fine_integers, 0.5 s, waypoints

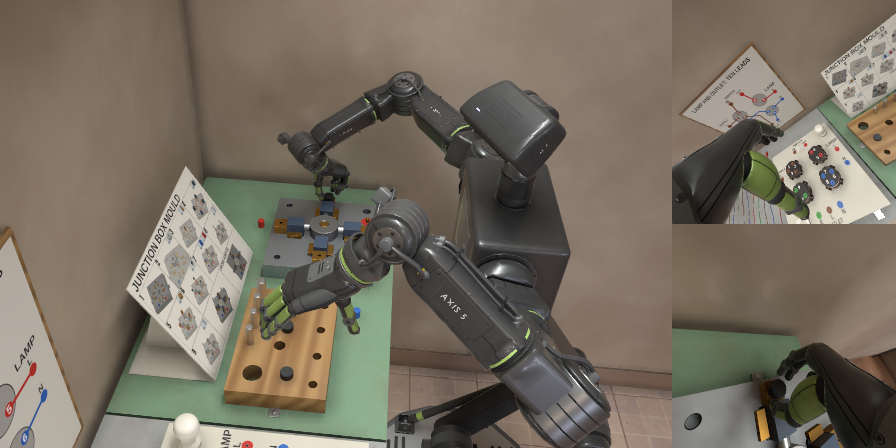R 407 -428 94, 0 0 -100, -65 -76 -1, 35, tips 15 22 124, 24 72 125, 6 72 125, -10 40 66, -21 39 60. L 352 390 471, 0 0 -100, -100 0 0, 96, tips 15 12 123, 21 -106 124, 4 -106 125, -13 -107 122, -28 -104 102. Base. Camera 278 1019 1173, 6 -77 -63, -99 -10 3
40691,-42779,9400,-29432,10870,-57,3506,1485,2190,12383,2395,7151,12543,606,7240,12502,-966,3976,6599,-2129,3905,5982,35216,38963,47095,22196,-22192,0,9600,1504,1195,12310,2111,-10563,12425,402,-10617,12531,-1256,-10692,12153,-2815,-10435,10223,0,0,0

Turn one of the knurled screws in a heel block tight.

40620,-42755,9321,-30777,-6120,25,3550,1471,2203,12382,2393,7151,12540,605,7246,12498,-968,3991,6542,-2110,3905,5997,35198,38930,47103,22202,-22188,3,9600,1502,1194,12310,2112,-10563,12425,402,-10616,12531,-1257,-10692,12153,-2816,-10435,10224,1,6,3
